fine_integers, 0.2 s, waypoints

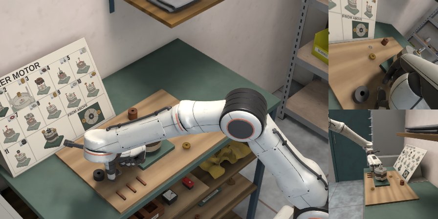R 651 118 21, 1 -2 -100, 27 -96 2, 7, tips 25 46 154, 25 87 156, 9 61 105, -14 57 93, -30 55 84. Camera -165 944 1325, 46 -59 -67, -78 -63 2
65081,11846,2121,30895,4200,55,727,2494,4577,15434,2525,8736,15628,913,6132,10509,-1367,5727,9334,-2993,5535,8429

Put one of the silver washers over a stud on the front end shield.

65067,11954,1422,30897,4220,60,712,2573,4661,15442,2521,8699,15611,908,6146,10536,-1376,5729,9353,-3016,5525,8385
